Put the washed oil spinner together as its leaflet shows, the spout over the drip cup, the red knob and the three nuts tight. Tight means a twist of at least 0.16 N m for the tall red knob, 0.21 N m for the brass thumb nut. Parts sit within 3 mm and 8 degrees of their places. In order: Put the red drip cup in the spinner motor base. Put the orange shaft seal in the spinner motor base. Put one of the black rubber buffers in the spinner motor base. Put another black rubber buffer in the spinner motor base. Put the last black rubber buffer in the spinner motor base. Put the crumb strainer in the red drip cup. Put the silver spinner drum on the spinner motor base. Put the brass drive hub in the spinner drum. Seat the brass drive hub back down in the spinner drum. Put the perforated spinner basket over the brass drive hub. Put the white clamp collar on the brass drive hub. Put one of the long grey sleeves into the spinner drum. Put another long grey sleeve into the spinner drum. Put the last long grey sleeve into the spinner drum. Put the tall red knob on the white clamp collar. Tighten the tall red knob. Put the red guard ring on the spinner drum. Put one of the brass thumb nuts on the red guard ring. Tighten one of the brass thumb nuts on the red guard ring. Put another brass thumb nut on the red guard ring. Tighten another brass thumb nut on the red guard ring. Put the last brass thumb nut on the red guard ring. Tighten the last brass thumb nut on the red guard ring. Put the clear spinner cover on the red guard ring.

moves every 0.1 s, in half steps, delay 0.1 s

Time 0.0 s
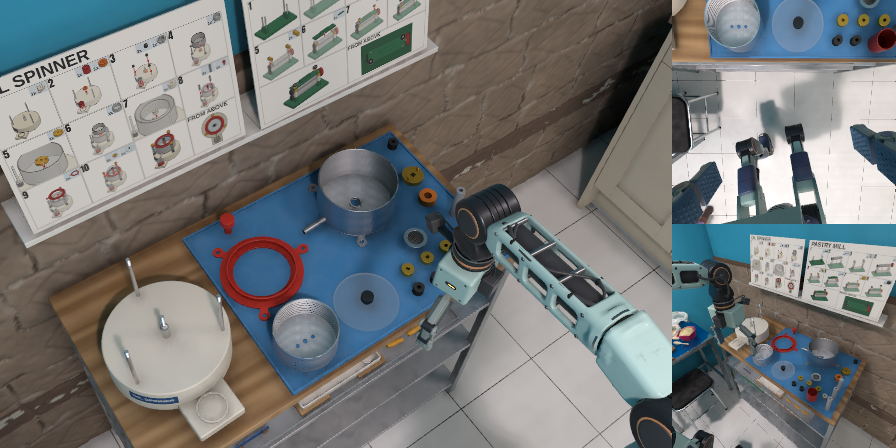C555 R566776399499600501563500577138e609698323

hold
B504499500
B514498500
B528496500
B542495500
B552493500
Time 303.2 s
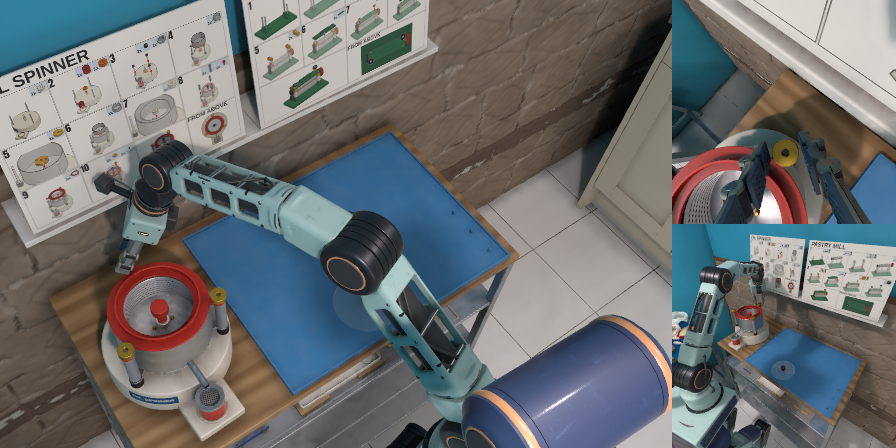C555 R425801441462592498492499600036e524725393

R498502500498434500500
R500502502498450500500
R500502502500466500464
R500500500500482502500
hold
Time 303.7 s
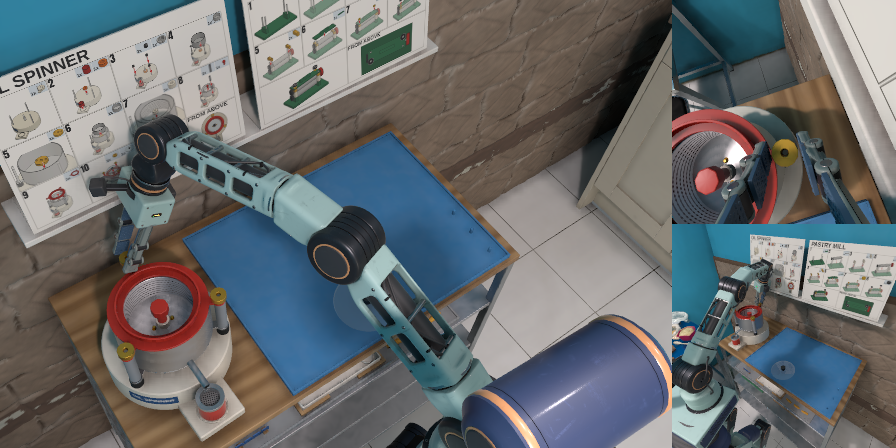C555 R425802441467593481447499584030e520737404

R500500500500500500500
hold
R500500500500512500500
R500500500500528500500
R500500500500544500500
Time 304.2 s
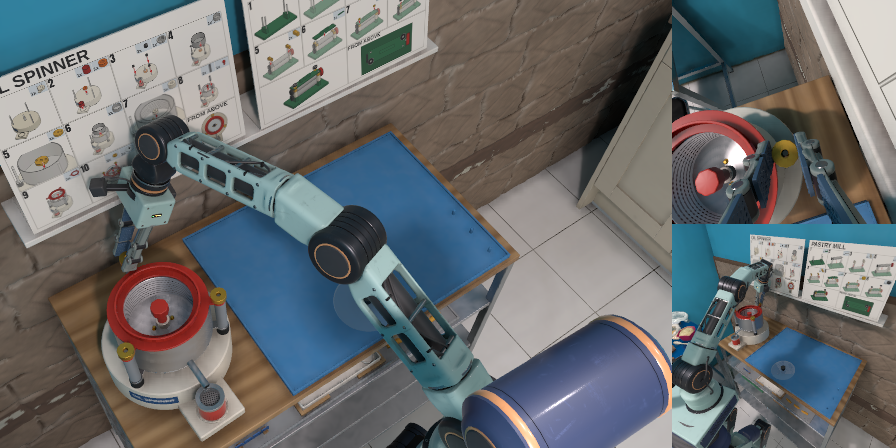C555 R425802441466592483451498587027e520737404

R500500498500558500500
R500500498500572498500
R500500498500580498500
R502500498500582498500
R502502498500584498500
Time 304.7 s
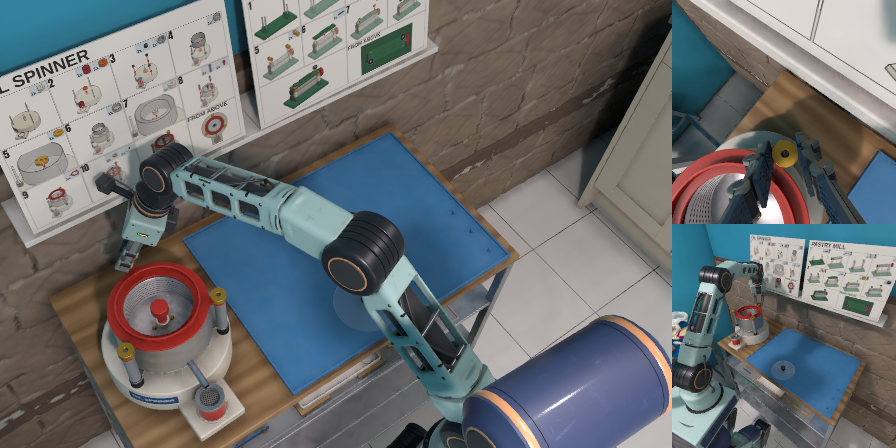C555 R425802441462592506512499599027e525724392

R502502498498584498500e470496431
R502502498498586498500
R502502498498584498500
R502502498500586500500
R502500498500584500500
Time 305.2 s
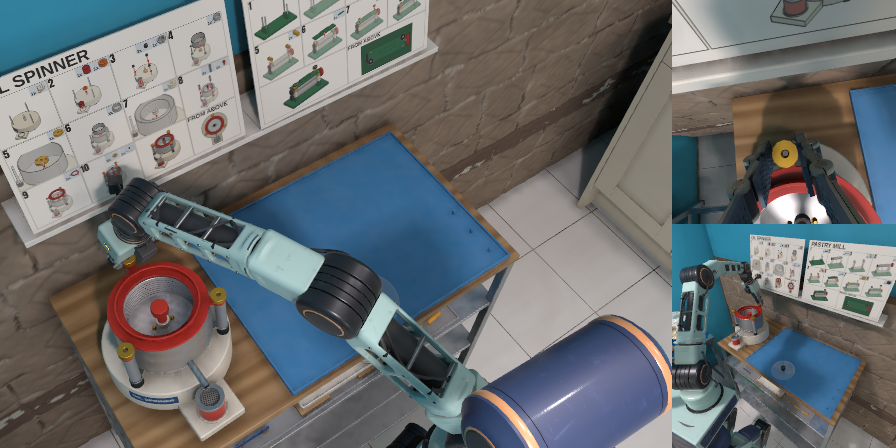C555 R424802440477592530579500561027e516724375

R502500498500584500500
R502500498500576500500
R500500498500566500500
R500500498500550500500
R500500498500534500510
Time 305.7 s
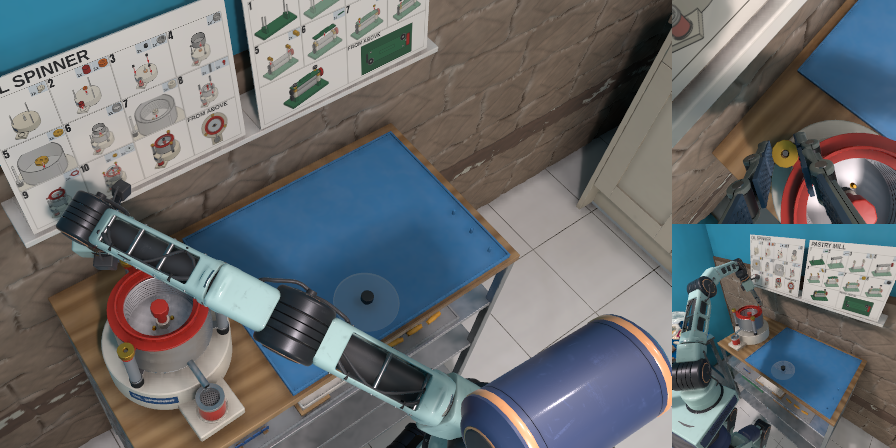C555 R424802440502593538600500496027e502740372

R500500498500516500509
hold
hold
R500502502500500500500
R500500500
hold
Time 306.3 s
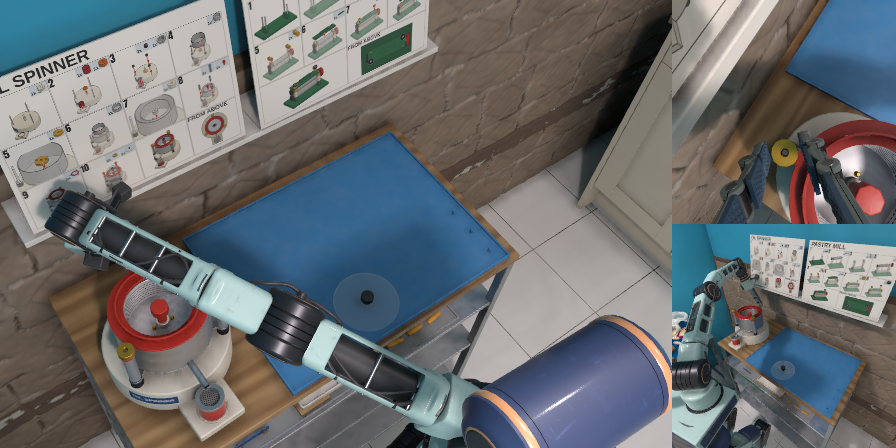C555 R424802440506593537599500484036e499747375

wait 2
R500500500500488500500
R500500500500472500500
R502498498500456500500
R502500498500442500500
R502500500500428500500
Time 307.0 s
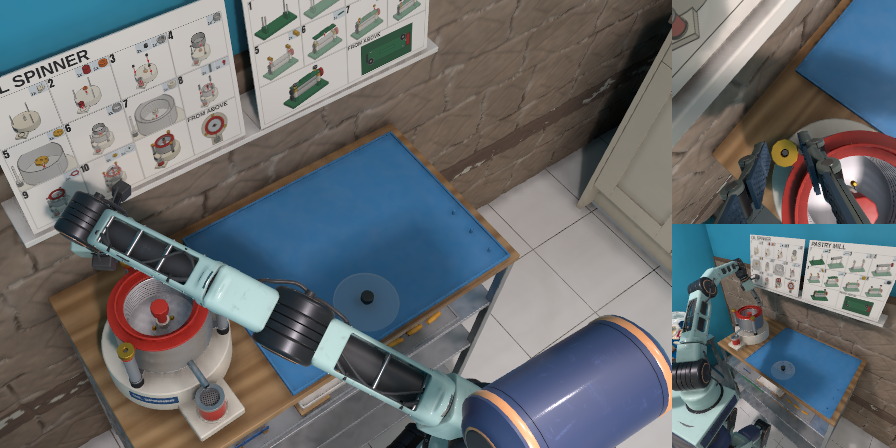C555 R424802440499593538600500503036e502739372

R500498500500420500500
R500498502500414500500
R500498500498414500500
R500500500498414500500
R500500502500412500500
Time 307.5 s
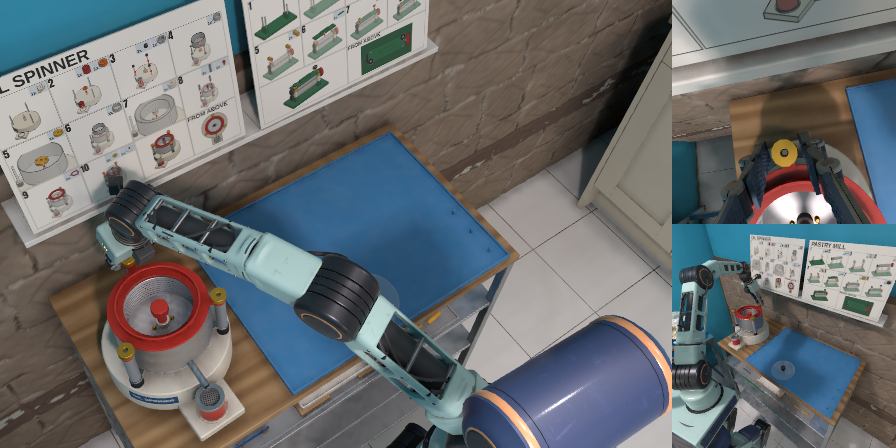C555 R425802440474592528572499569036e517723376

R500498502500414500500
R500498500498416500500
R500500500498416500500
R500502502498414502500
R500502502498422502500
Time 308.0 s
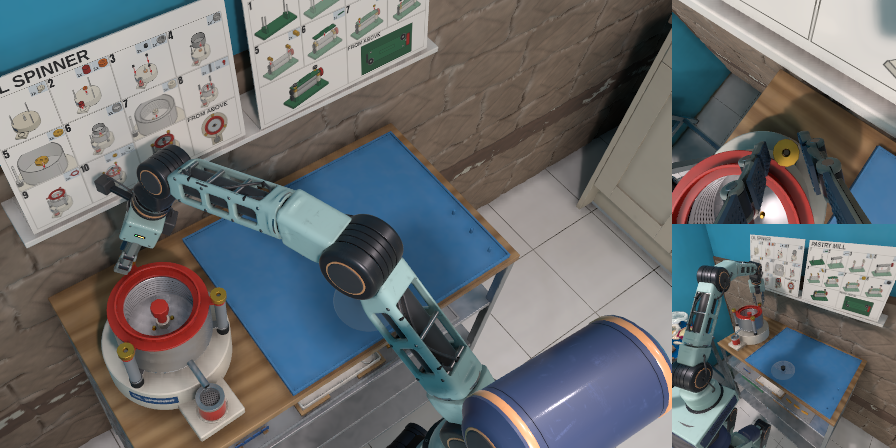C555 R425801440462593501500499600036e524725393

R500500502500434500500
R500500500500450500500
R500502500500466500464
R500502502500482500500
hold
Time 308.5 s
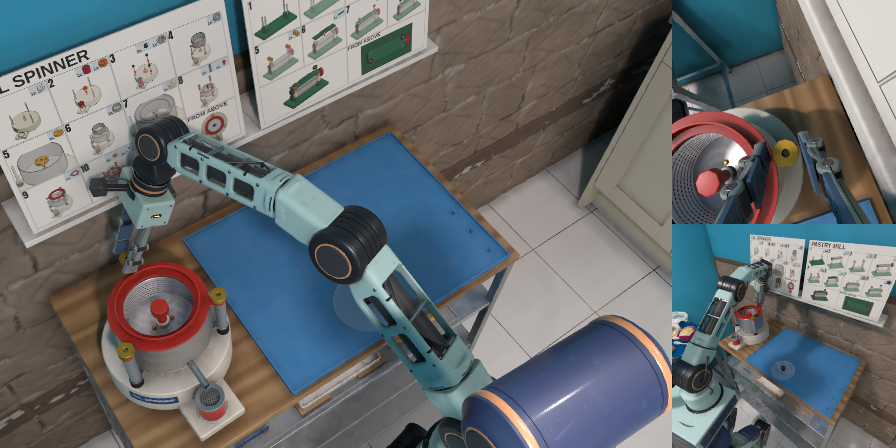C555 R425802441467593481448499585034e520737404

hold
R500500498500502500500
R500500498500514500500
R500500498500528500500
R500500498500542500500
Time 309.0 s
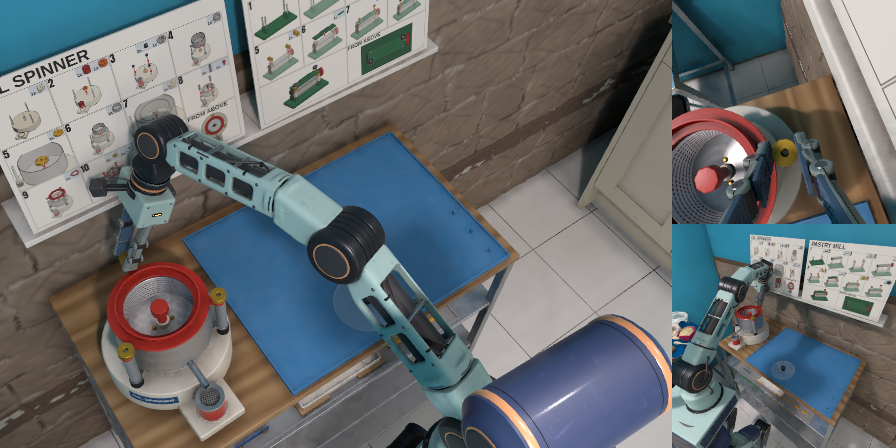C555 R425802441467593482449498586027e521737404

R500500498500558500500
R500500498500572500500
R500500498500580500500
R500500498500584500500
R500502498500586500500
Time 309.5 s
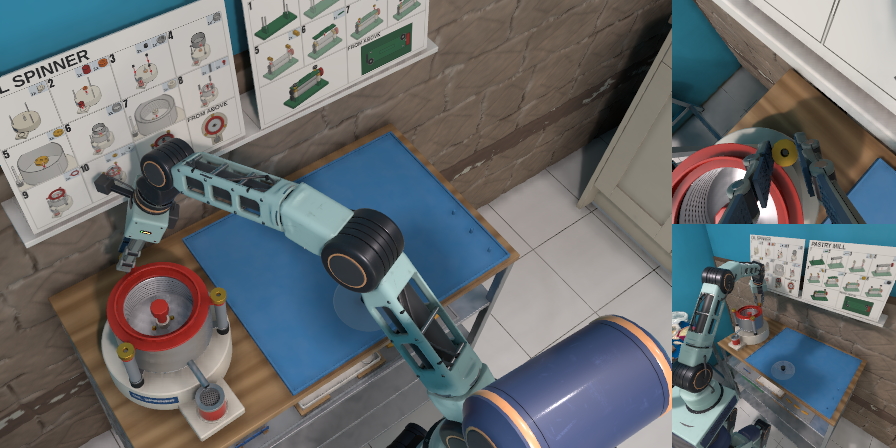C555 R425802441461592502503499600027e525724392

R500502498500586498500e470496429
R500502498498586498500
R500502498498586500500
R500502500500584500500
R500500500500586500500
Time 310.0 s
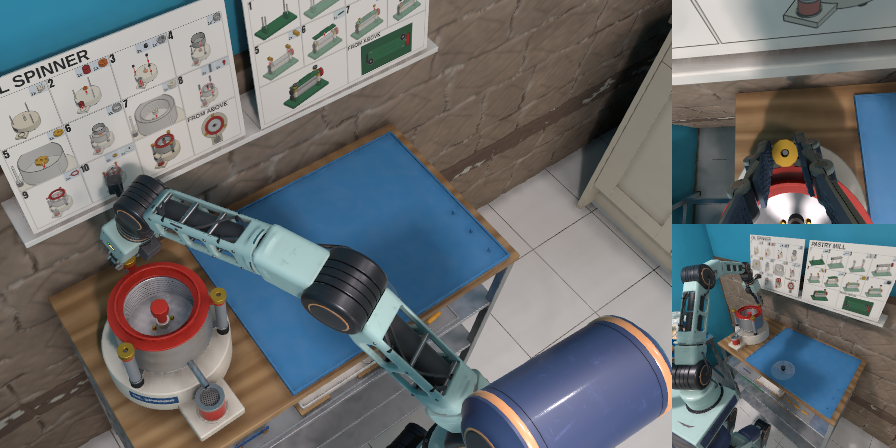C555 R425802440474592528574500567027e517723375

R500500500500584500500
R500500500500576500500
R500500500500566500500
R500500500500550500500
R500500500500534500510
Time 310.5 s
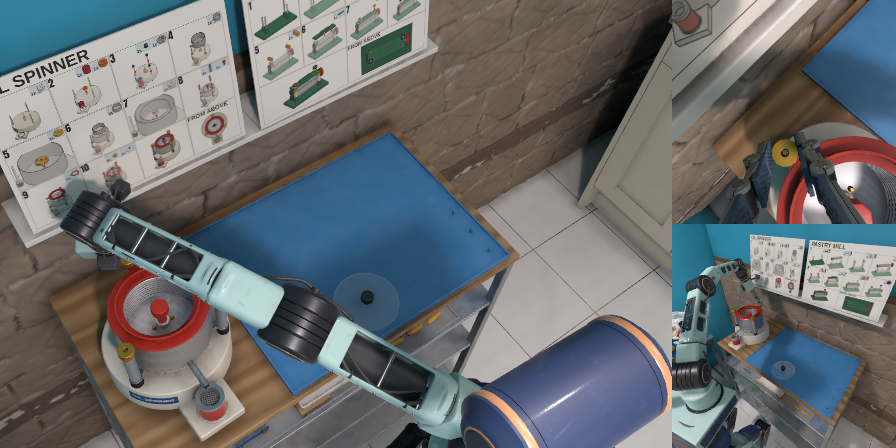C555 R424802440500593537600500501027e502740373

R500500500502518500509
hold
hold
R500502500500498500500
R500500500498488500500
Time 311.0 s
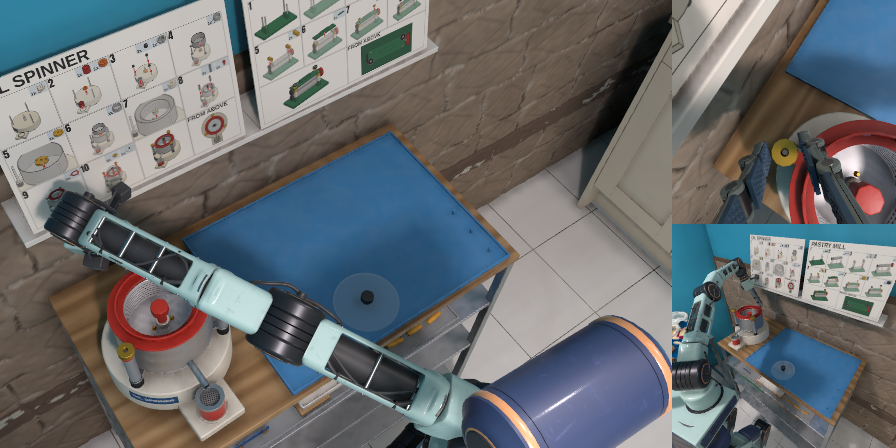C555 R424802440506593537599500485036e499747375

R500500500500474500500
R502498500500456500500
R502498498500440500500
R502498500500428500500
R502500500500418500500
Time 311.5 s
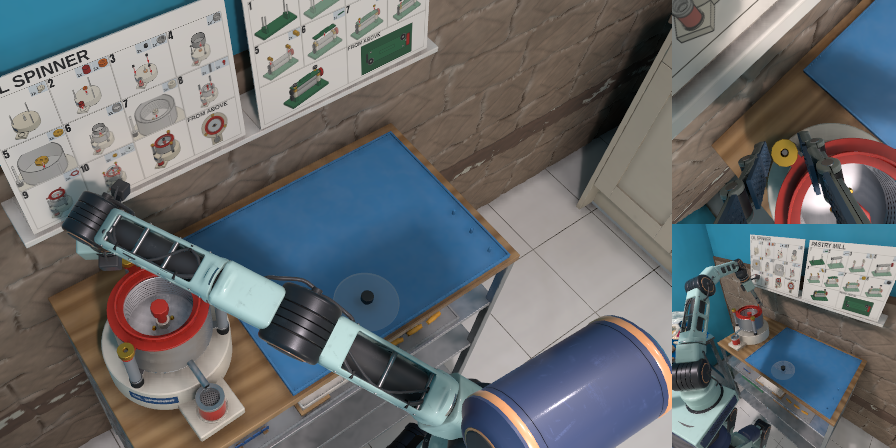C555 R424802440495593537599500515036e505735371

R502500500500416502500
R500498500498416502500
R500498500498416500500
R500498502500414500500
R500500502500412500500
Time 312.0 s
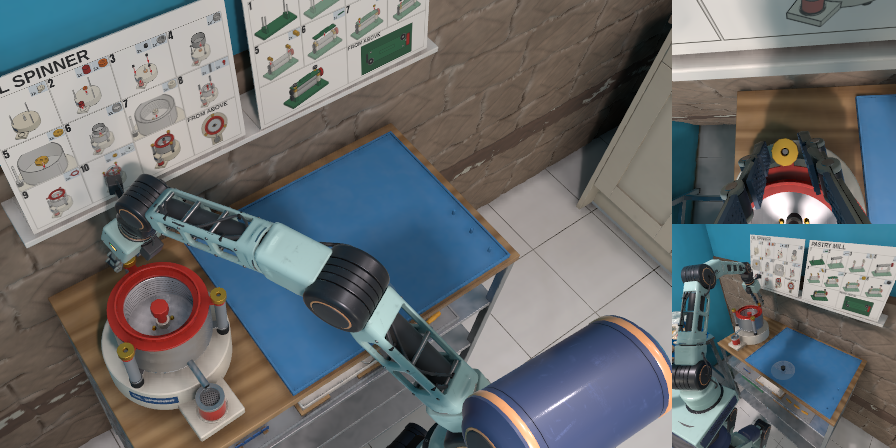C555 R425802440470592523560500580036e520722379

R500498502498414500500
R500500502498414500500
R500500502500416500500
R498502500500422500500
R498502500498434500500
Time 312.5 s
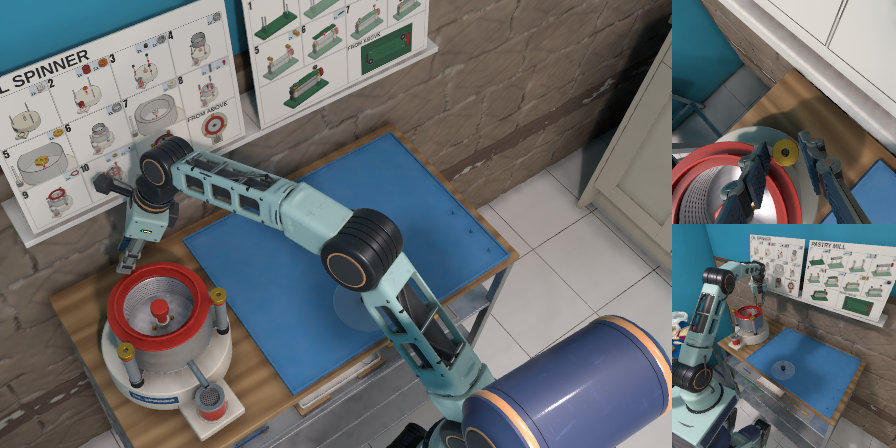C555 R425801441462592495485499599036e524727396

R500502500498450500500
R500500502500464502464
R500500500500482502500
hold
hold
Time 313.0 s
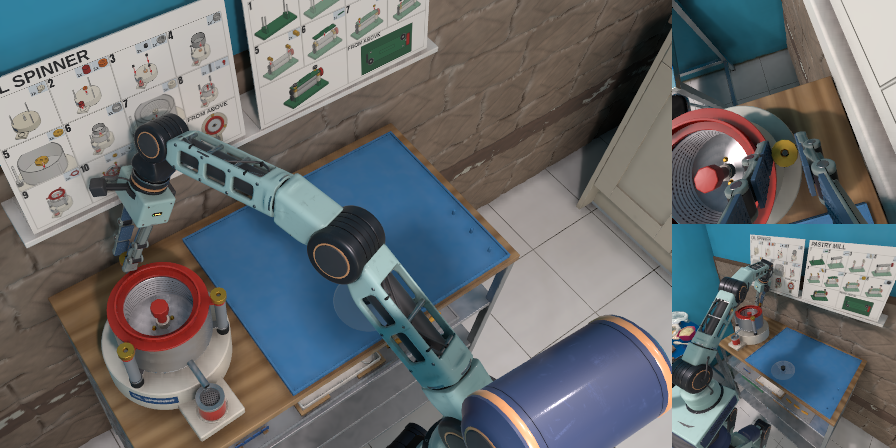C555 R425801441467592480446498584028e520738405

R500500500500512500500
R500500500500528500500
R500502498500544498500e515454464
R500502498500558498500
R500502498500572498500
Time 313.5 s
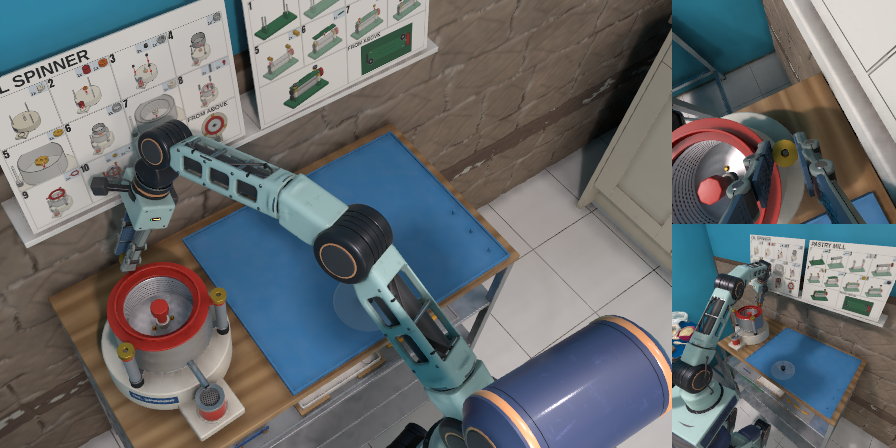C555 R425801441464592487462499593027e523732401

R500502498500580498500
R500502498500584498500
R500502498500586498500
R500502498498584498500
R500502498498584498500
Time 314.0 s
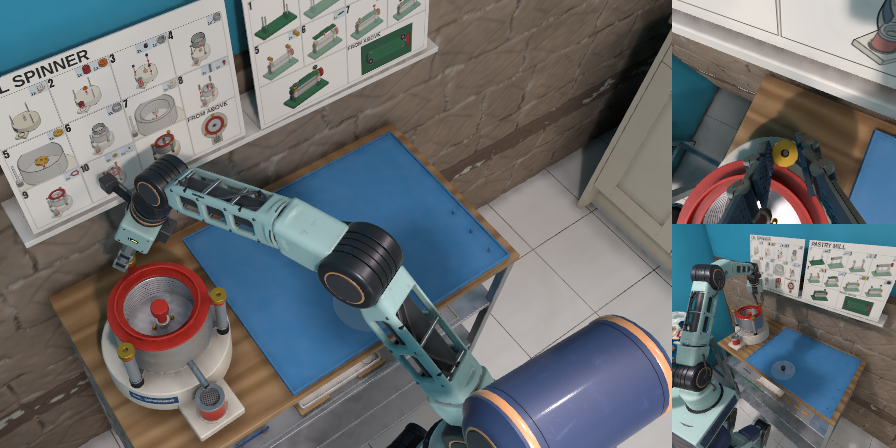C555 R425801441464592514536499593027e523721384

R500502498500586500500
R502502498500584500500
R500502498500586500500
R500502498500586500500
R500502498500578500500
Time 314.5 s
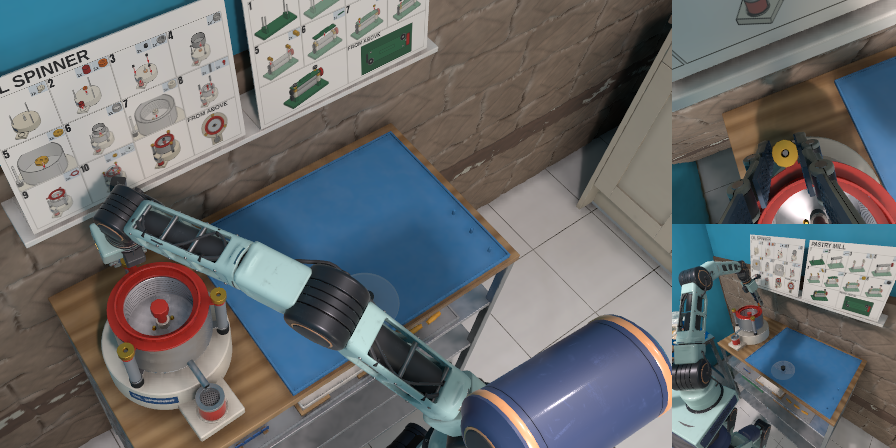C555 R424802440484592535591500541027e511728372

R500502498500566500500
R500502498500550500500
R500502500500534500510
R500502500500518500509
R500502500
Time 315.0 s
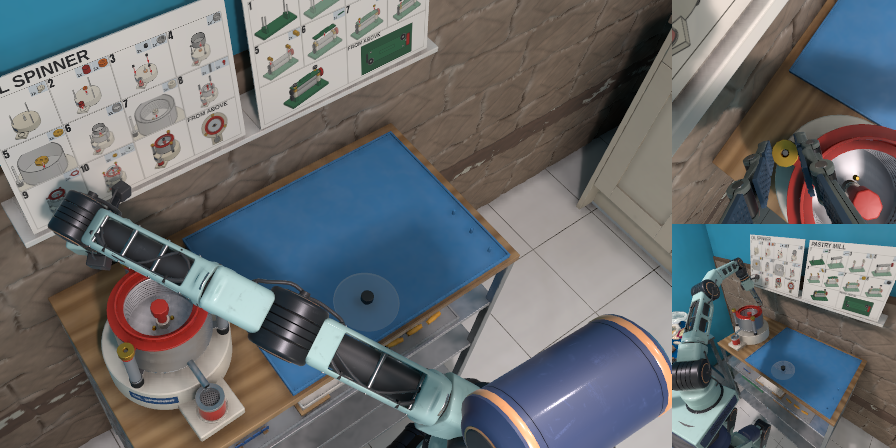C555 R424802440505593537599500487030e499746375

hold
R500500500500498500500
R500500500500488500500
R500498500500474500500
R502498498500456500500
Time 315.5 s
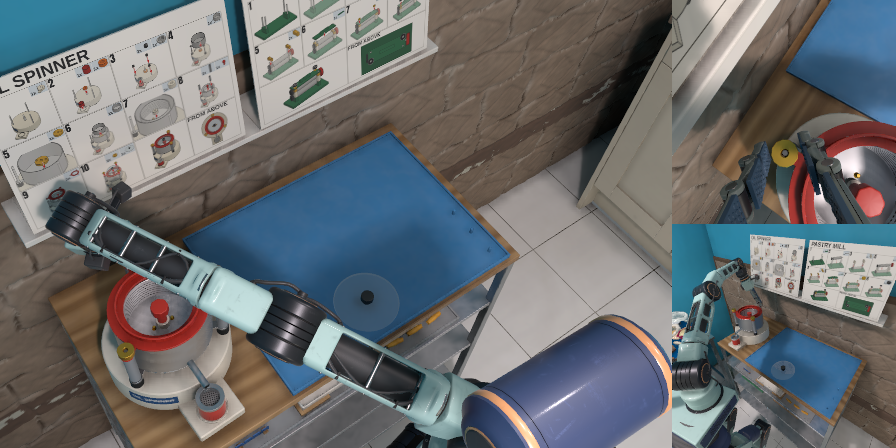C555 R424802440505593537599500488036e499745374

R500500498500442500500
R502498500500428500500
R502498502500420500500
R502498500498418500500
R500500498498416500500
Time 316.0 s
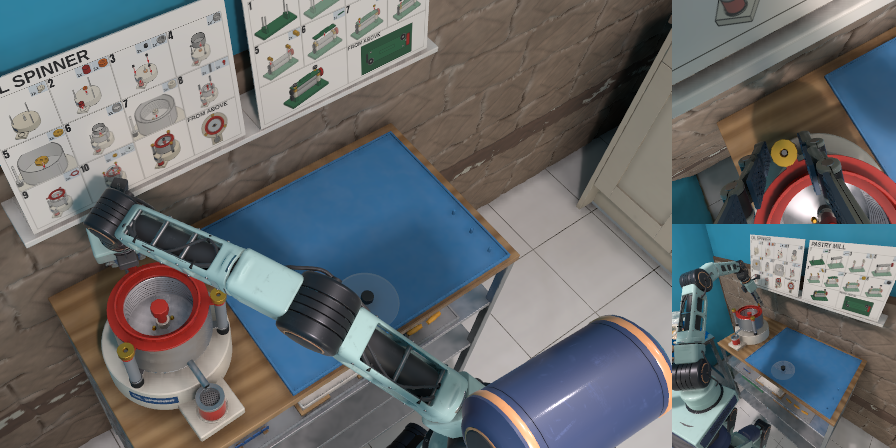C555 R425802440484592534590500544036e511728372

R500500500500414502500
R500498502500412502500
R500498502498414500500
R498500502498416500500
R500502502500416500500e505530562
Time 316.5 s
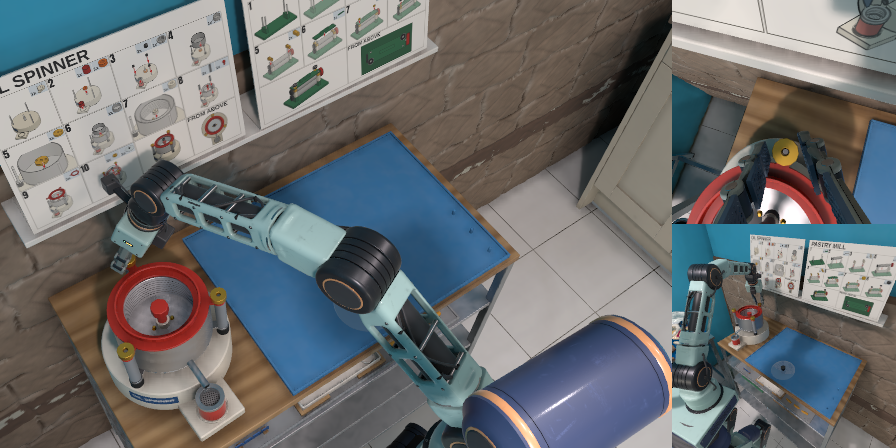C555 R425801440464592513531499595036e523722386

R500500502500416500500
R500500500500424500500
R500500502500432500500
R500500500498450500500
R500502500498466500464
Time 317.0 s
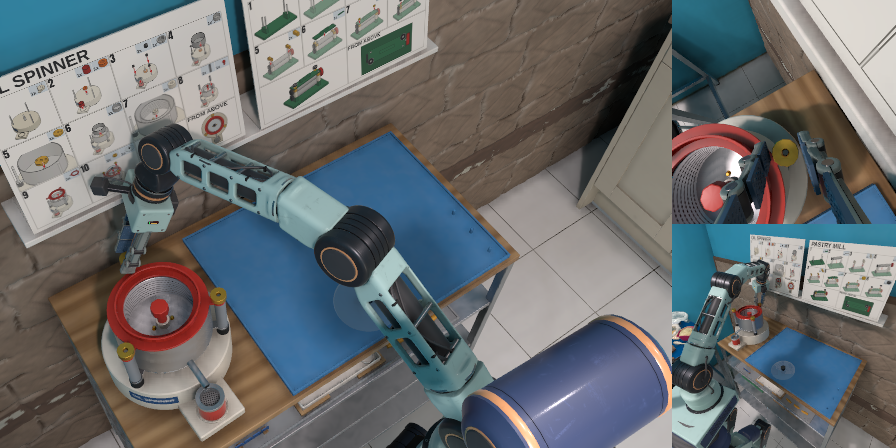C555 R425801441465593486460498592036e522733401

R500502500500482500500
hold
hold
R500500500500500500500
hold
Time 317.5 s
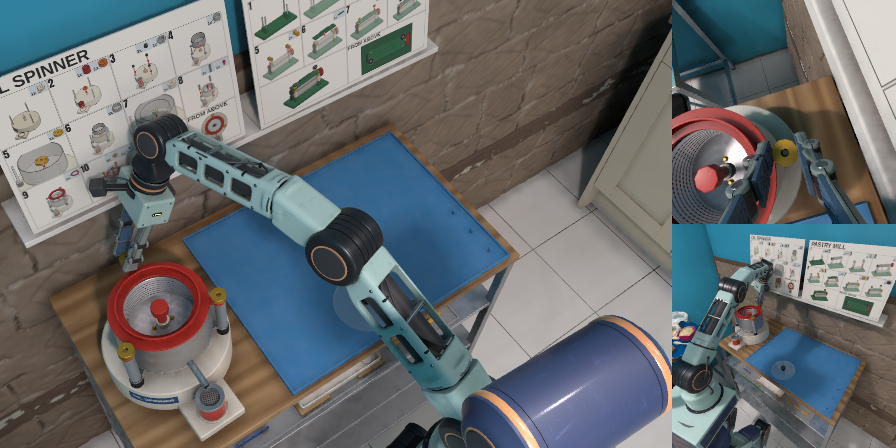C555 R425802441468593481446499584028e519738404

R500500500500502500500
R500500500500512500500
R500500500500526500500
R500500498500542500500
R500500498500558500500
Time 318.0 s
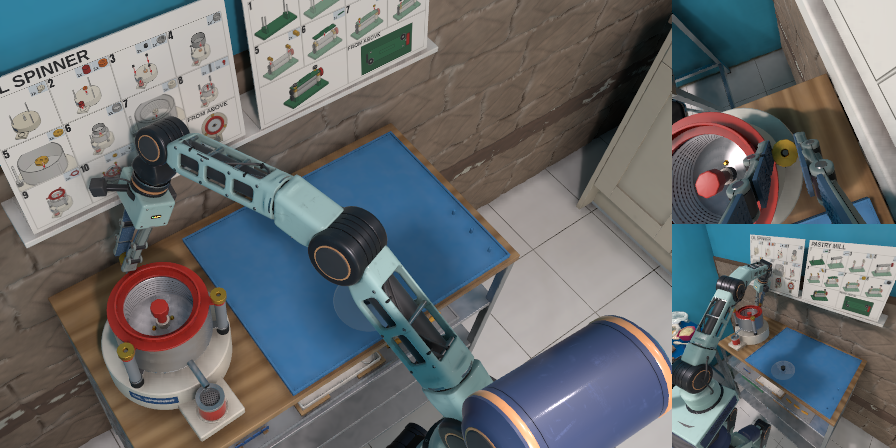C555 R425802441466593484454499589027e521735403

R500500498500570500500
R500500498500578500500
R500500498500582500500
R500500498498584498500
R500502498498584498500
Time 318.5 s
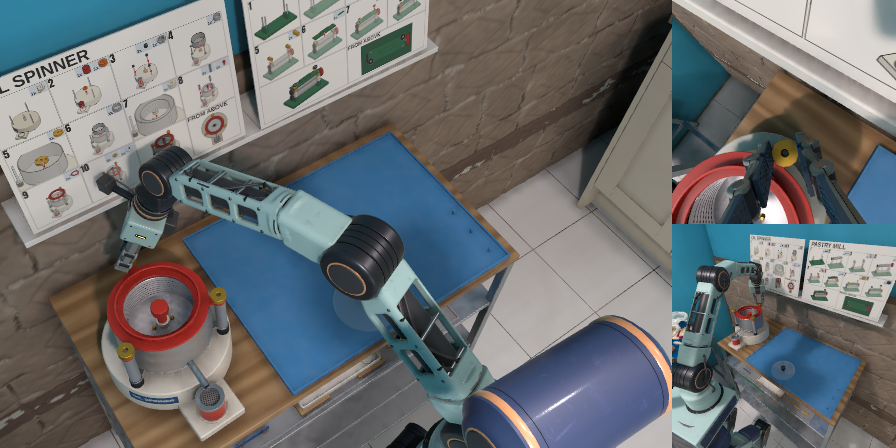C555 R425802441462592508518499598027e524723388

R500502498500584500500
R500502498500582500500
R500502498500580500500
R500500498498574500500
R500500498498564500500
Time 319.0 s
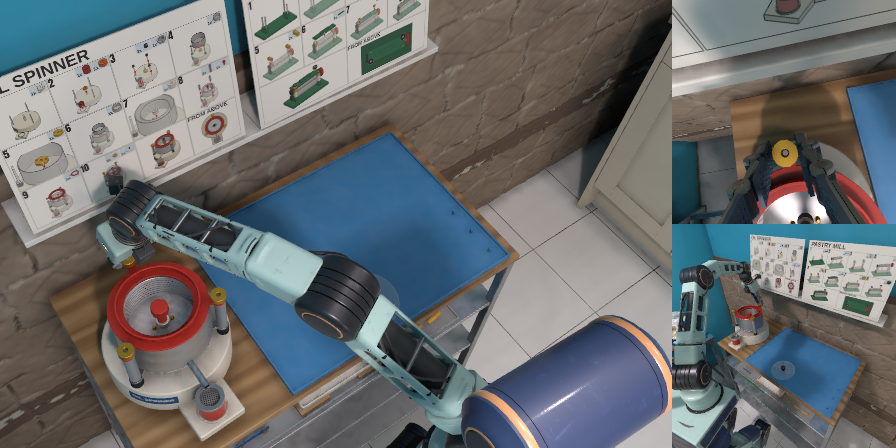C555 R424802440478592532582500558027e514725373

R502500498500550500500
R502500498500532500510
R502500498500518500509
hold
hold
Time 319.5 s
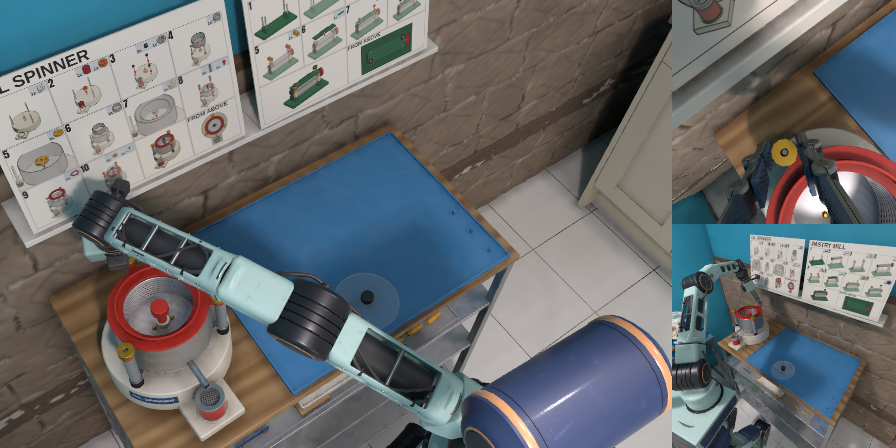C555 R425802440492593537598500521034e506733371

hold
hold
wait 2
R500500500500488500500
R500500500500474500500
R500500502500458500500
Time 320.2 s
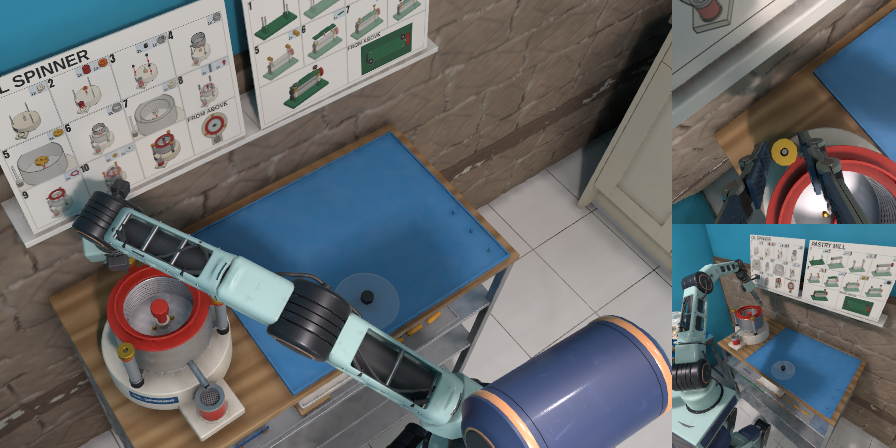C555 R424802440491593537597500524036e507732371

R500500502500444500500
R500498500500432500500
R502498500498424500500
R500498500498420500500
R500500502500420500500
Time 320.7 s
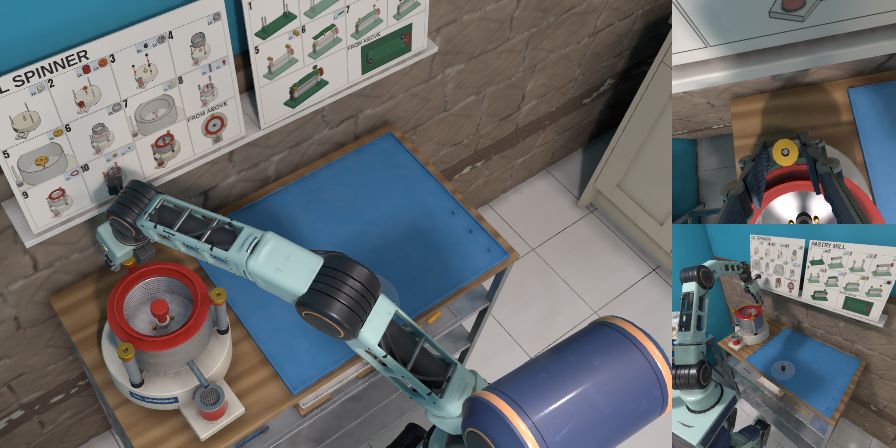C555 R425802440473592527571500571036e517723376

R500500500500418502500
R502500502498418500500
R500498502498426500500
R498500500500436500500
R500500500500454502500
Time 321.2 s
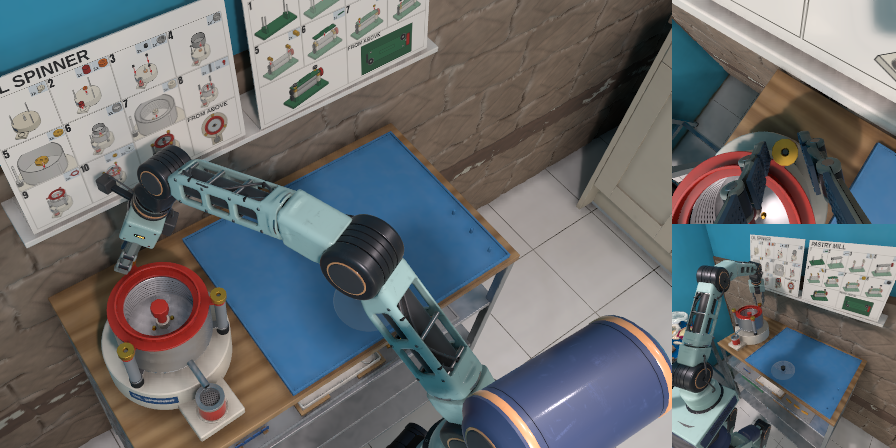C555 R425801441462593503505499600036e524724392

R500500500500468502464
R500500502500482500500
hold
hold
hold
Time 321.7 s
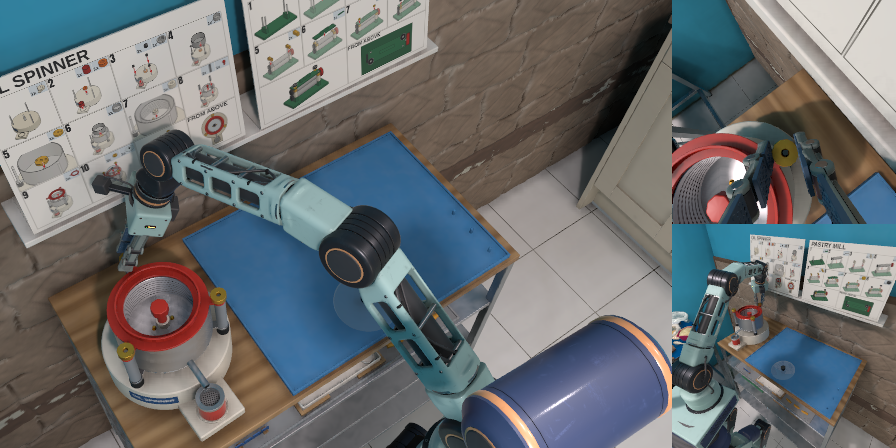C555 R425801441462592493479499598027e524728398

hold
R500502500500514500500
R500502500500528500500
R500502498500544500500e499474460
R500502500500558500500
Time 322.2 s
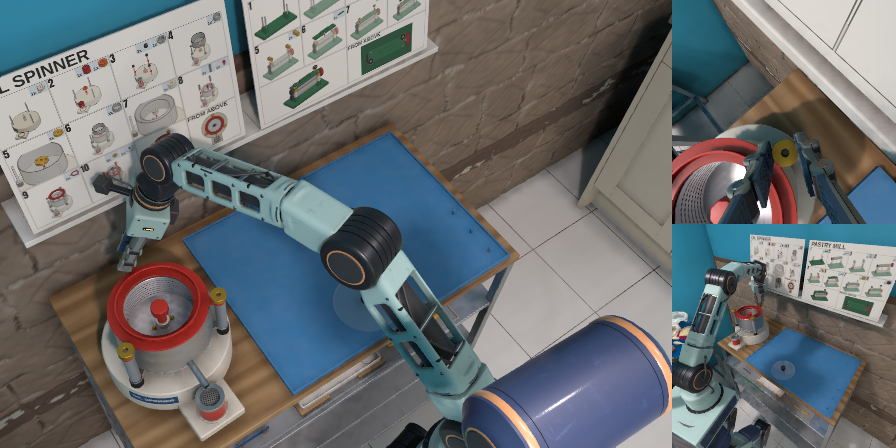C555 R425801441462592497489499599027e524726396

R500502500500572500500
R500502500498580498500
R500502500498582498500
R500502500500584500500
R500502500500578500500
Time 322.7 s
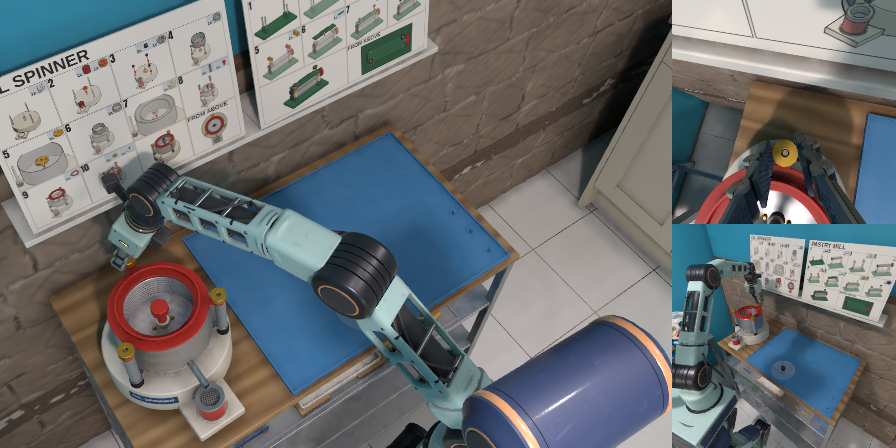C555 R425801441468592520553500585027e520722380

R500502500500570500500
R500502500500554500500
R500502500500538502500
R502502500498520502500
R502502498498508500500
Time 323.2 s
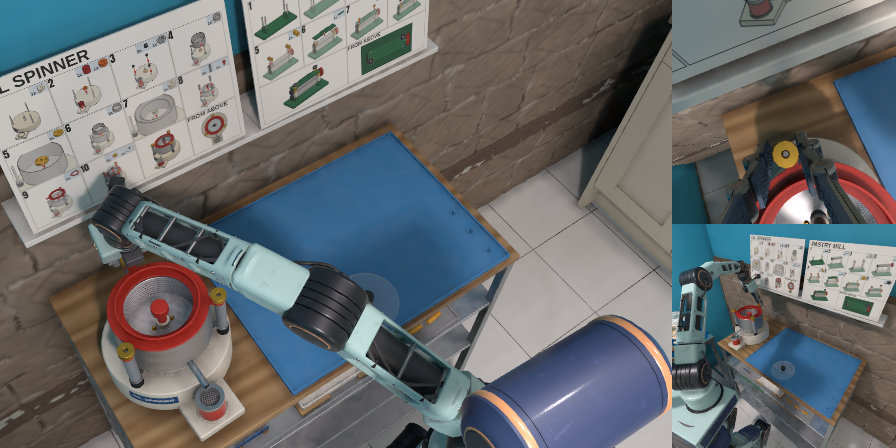C555 R424801441483592535589500546029e511727372

hold
R502502498
R502502498498502500510
R502502498498502500507
hold
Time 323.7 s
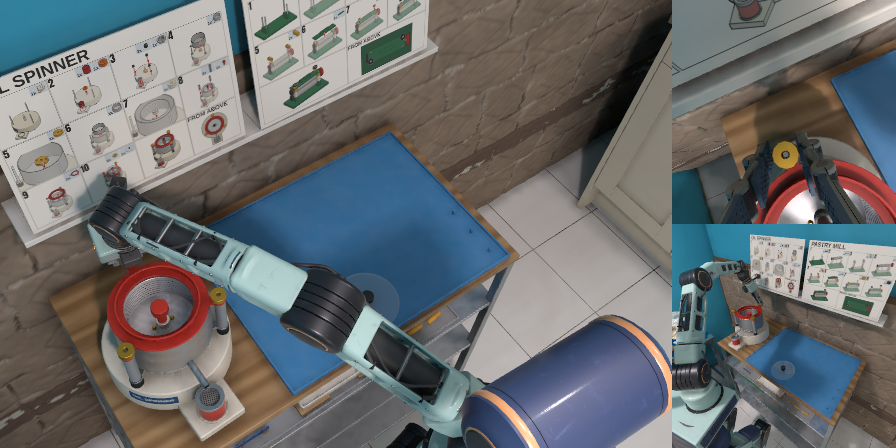C555 R424802441483592535590500543032e511728372

hold
R500498500
R502480498
R502462496498500500500
R504458494
R508464494498502498500
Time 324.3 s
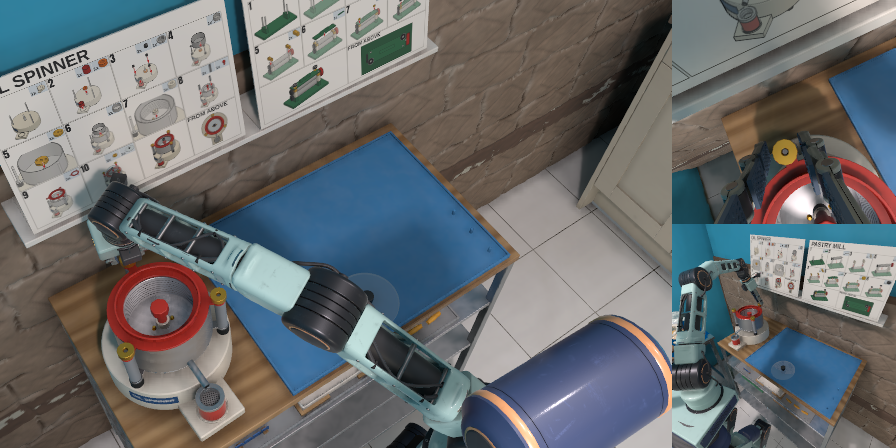C555 R425798440484593534591500542036e512727372

R524464491494502496500
R544464491492502496500
R574484498492502496500
R596510504492502496500
R606528511492502496500
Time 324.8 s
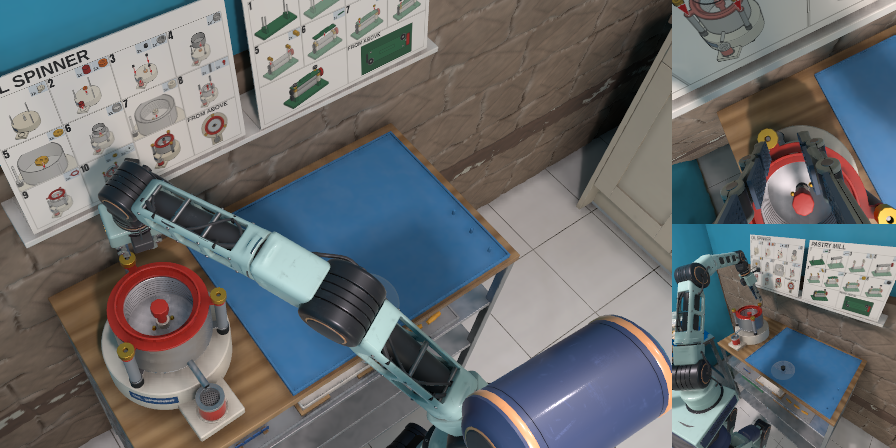C555 R435789438486595530591500541036e519720371

R604534512492502496500
R602538512492500496500
R602538512492500496500
R604538512492502496500
R604538514492502496508
